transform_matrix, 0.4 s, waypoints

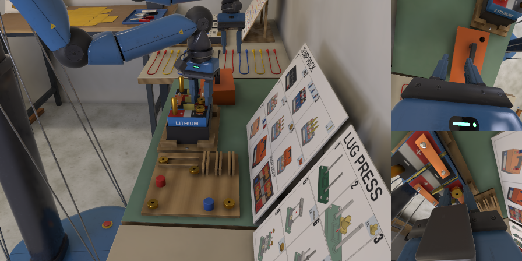R 521 -81 116, 0 0 -100, 90 -44 0, 33. L 636 218 160, -2 -41 -91, -100 4 0, 40. Base. Camera 513 -1028 570, -1 86 -51, 100 -1 -4
right matrix: 0.442 0.897 0.001 0.521 0.897 -0.442 0.000 -0.081 0.000 0.001 -1.000 0.116; gripper: 0.033
left matrix: -0.033 -0.999 -0.017 0.636 -0.913 0.037 -0.407 0.218 0.407 0.002 -0.913 0.160; gripper: 0.040
base: 0.000 0.000 0.000

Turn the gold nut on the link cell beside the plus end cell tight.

right matrix: -0.105 0.995 -0.001 0.521 0.995 0.105 -0.004 -0.081 -0.004 -0.001 -1.000 0.116; gripper: 0.013
left matrix: -0.033 -0.999 -0.013 0.636 -0.918 0.035 -0.395 0.218 0.395 -0.001 -0.919 0.161
base: 0.000 0.000 0.001
